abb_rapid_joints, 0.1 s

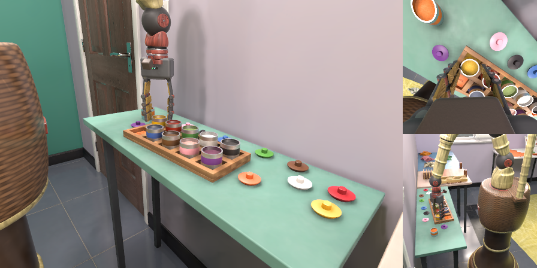R joints -3 22 45 94 1 19 -44, 515 27 60, 0 0 -100, 72 -69 0, 58. Torso joints 330. Camera 184 -646 275, 56 75 -35, 81 -59 4
MoveAbsJ [-3.0,22.1,44.9,94.0,0.5,18.7,-43.8], vmax, fine, tool0;
g_MoveTo 57.8;
Set_torso [329.8];

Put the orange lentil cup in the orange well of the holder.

MoveAbsJ [-3.0,20.6,44.4,94.9,0.5,19.7,-43.8], vmax, fine, tool0;
